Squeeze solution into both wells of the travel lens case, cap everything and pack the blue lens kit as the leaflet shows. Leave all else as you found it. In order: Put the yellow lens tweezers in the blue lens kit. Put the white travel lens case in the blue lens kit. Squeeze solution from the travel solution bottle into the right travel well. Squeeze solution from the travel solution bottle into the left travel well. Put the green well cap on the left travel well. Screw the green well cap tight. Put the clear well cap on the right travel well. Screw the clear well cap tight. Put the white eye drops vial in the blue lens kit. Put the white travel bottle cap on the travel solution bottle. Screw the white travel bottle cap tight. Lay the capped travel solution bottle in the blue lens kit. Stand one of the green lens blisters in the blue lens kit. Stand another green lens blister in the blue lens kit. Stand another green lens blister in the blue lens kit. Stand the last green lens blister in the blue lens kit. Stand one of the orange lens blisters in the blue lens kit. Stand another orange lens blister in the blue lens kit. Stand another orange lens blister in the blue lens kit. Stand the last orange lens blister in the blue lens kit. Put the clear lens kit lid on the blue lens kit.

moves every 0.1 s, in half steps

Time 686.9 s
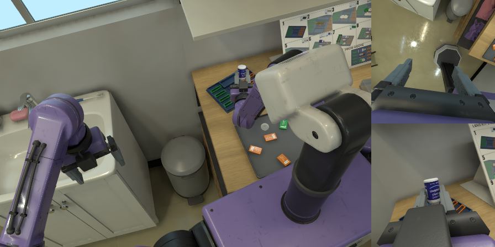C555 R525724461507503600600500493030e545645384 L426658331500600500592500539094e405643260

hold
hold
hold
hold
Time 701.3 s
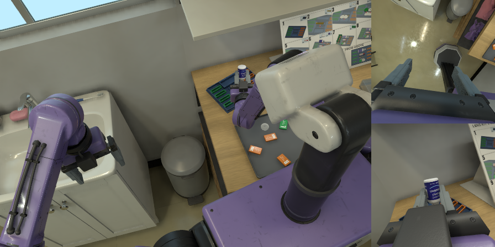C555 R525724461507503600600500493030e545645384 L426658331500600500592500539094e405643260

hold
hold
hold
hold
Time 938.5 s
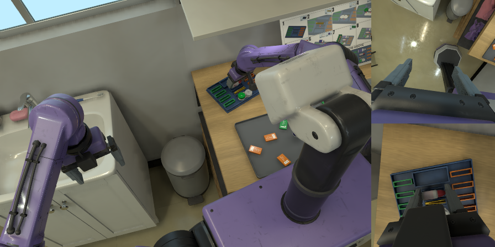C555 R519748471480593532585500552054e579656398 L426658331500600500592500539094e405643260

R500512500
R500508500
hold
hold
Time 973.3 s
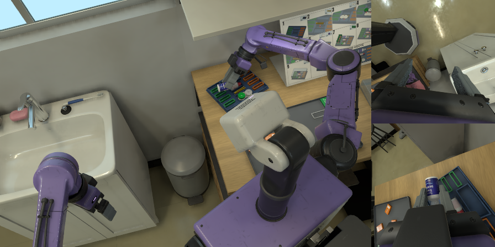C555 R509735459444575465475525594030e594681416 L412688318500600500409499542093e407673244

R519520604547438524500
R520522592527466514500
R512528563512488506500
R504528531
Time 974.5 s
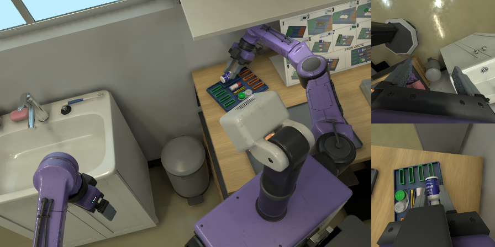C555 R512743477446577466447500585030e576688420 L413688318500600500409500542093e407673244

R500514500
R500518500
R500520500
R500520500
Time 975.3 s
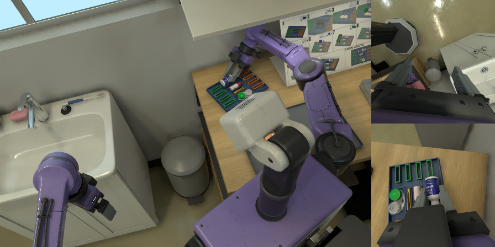C555 R512748477445576465447500585030e575691420 L413688318500600500409500542093e407673244

hold
R500500500500500500514
R500500500500500500506
hold
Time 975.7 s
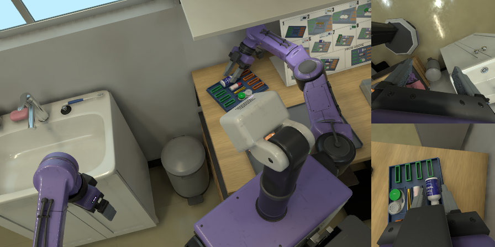C555 R512748477445576465447500585036e575691420 L413688318500600500409500542093e407673244

hold
hold
hold
R500478500
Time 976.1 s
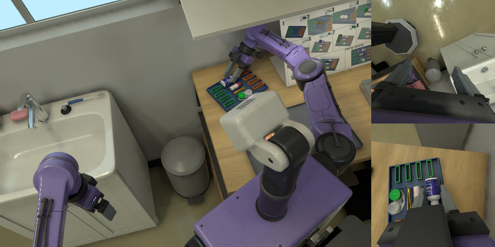C555 R512748477445576465447500585036e575691420 L413688318500600500409500542093e407673244

R499458494
R494446465499502498500e559470494
R493450430500504496500e595462486
R509464398498512486500
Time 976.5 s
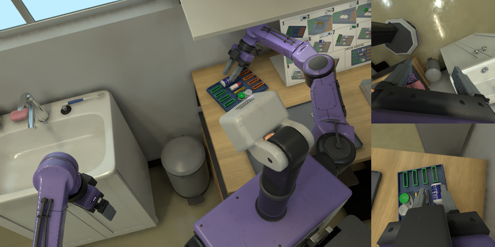C555 R511741472446577466448501585036e584686419 L412688318500600500409500542093e407673244

R531482379497522475500
R553494370496528469500
R562492371495532467500
R560480371495532467500
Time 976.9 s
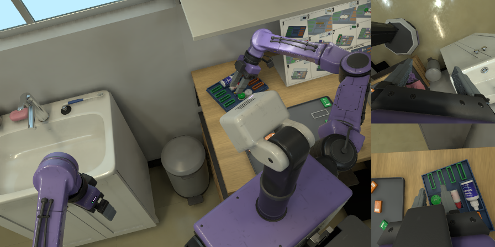C555 R519738450454585473463510592036e607681410 L413688318500600500409500542093e407673244

R551468371496534464500
R529458371498538463500
R508450372500540462500e525500479
R479446377502542463500
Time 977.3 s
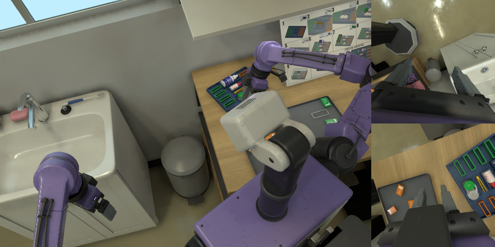C555 R525731426468593482488515598036e619682402 L413688318500600500409500542093e407673244

R458446385503542465500
R437444395504540467500
R422442406506538471500
R413434415506534475500e378378518
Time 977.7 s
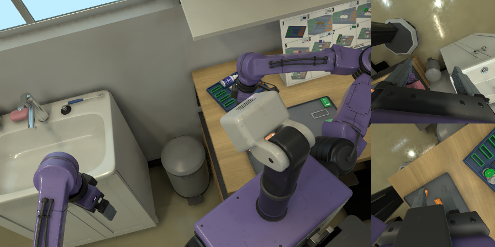C555 R515721407484598491516512598036e608668406 L413688318499600500409499542093e407673244

R412426422507532477500e374380500
R422426429507530481500e380392482
R433432434507528483500e396404468
R451446448506522488500e422430466
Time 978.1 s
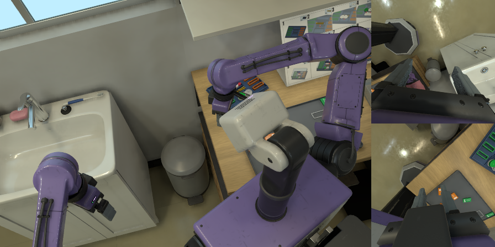C555 R501708394496600498536503593036e587648404 L412688318500600500409500542093e407673244

R467462463505514491500e447454472
R484480481503508496500
hold
hold
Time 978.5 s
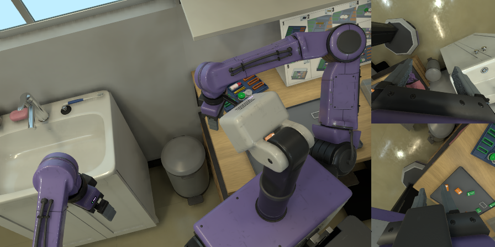C555 R497703389500600501542499591036e580642400 L412688318500600500409500542093e407673244

R500500500
hold
B500500499
B500500492
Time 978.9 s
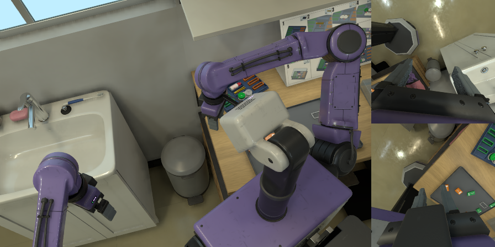C555 R497703389500600500542500591036e580642400 L412688318500600500409499542093e407673245

B500500478
B500500460
R504500503 L502498504 B500500446
L503498505 B500500437
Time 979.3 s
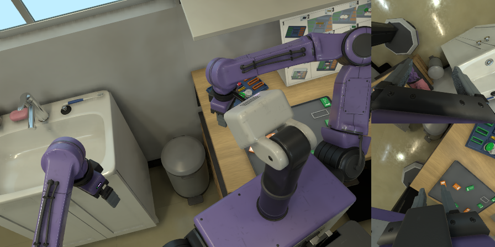C555 R504703392500600501549500587036e590642394 L414688328500600501413500549093e402673258

B500500432
B500500432
B499500438
B499500448
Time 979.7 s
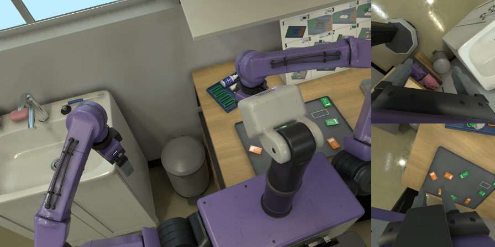C555 R526703396500600500567500574036e608642381 L424688353500600500426500567093e397673284

B500500461
B500500477
L497502499
R497500499 L496502495
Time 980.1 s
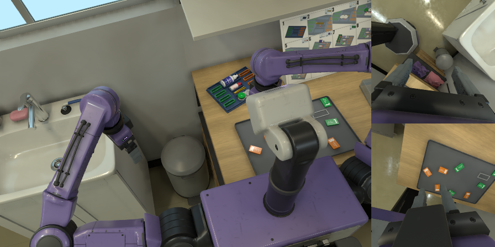C555 R534703396500600500573500568036e615642374 L429688362500600500431500573093e397673295

L497500495
hold
hold
hold
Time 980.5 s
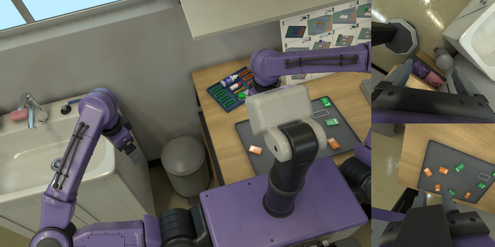C555 R533703396500600500573500568036e615642375 L429688361500600501431499573093e396674294

hold
hold
R517504494488508499505
R537512489475518499507
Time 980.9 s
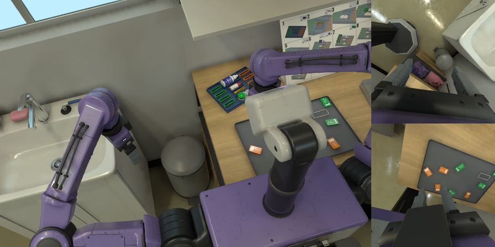C555 R534703395500600499574501568041e615642375 L429688361500600501431499573093e396673294

R565532482460530495500
R582552476447538490505
R594568473439542485500e549548510
R597576471436544482506
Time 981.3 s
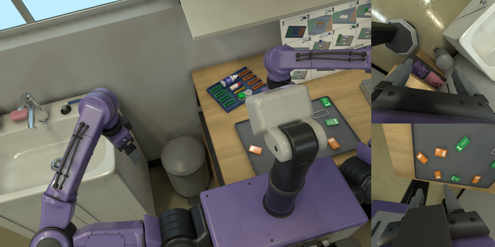C555 R547711392501595470587514548048e623648375 L429688361500600501431499573093e396674294

R597580471436542477500
R597578471436540473505
R596578474438536468500e516544519
R593580476440532467504
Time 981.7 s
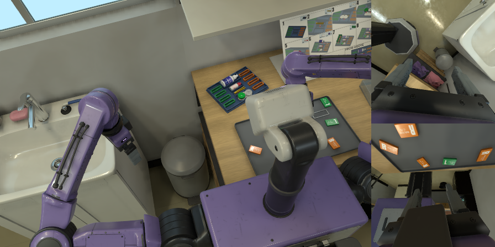C555 R565725387502576435597513518059e629656377 L429688361500600501431499573093e396674294

R577582481450524470500
R559576485462516476500
R535560490477508484500
R517542494
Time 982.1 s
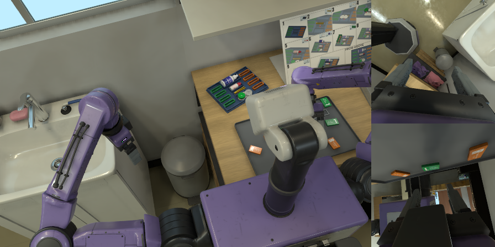C555 R576739384503555417600501504063e627663382 L429688361500600501431499573093e396673294

R505524497
hold
hold
hold
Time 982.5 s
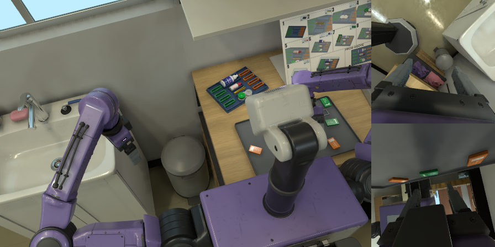C555 R577742383503554416600500504063e627664383 L429688361500600501431499573093e396673294

R496512500
R495526498e498518510
R495540494e497526512
R497544493e499528512
